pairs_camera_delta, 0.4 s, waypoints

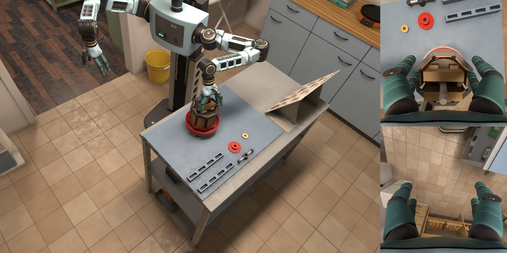R -472 -303 1355, -9 59 80, 83 49 -27, 112, tips 19 -66 131, 19 66 131, -19 66 131, -19 -66 131. L 105 -107 1420, 10 81 58, -86 36 -36, 103, tips 19 60 131, 19 -59 131, -19 -59 131, -19 59 132. Base. Camera 1285, 9 -60 -80

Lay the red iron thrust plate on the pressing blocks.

R: position x=+0 y=+0 z=+0 | L: position x=+5 y=-22 z=-35 grip=-1 thumb thumb_x=+0 thumb_y=+0 thumb_z=+0 index index_x=+0 index_y=-1 index_z=+0 middle middle_x=+0 middle_y=+0 middle_z=+0 ring ring_x=+0 ring_y=+1 ring_z=+0 | base forward=+0 left=+0 turn_left=+0.0
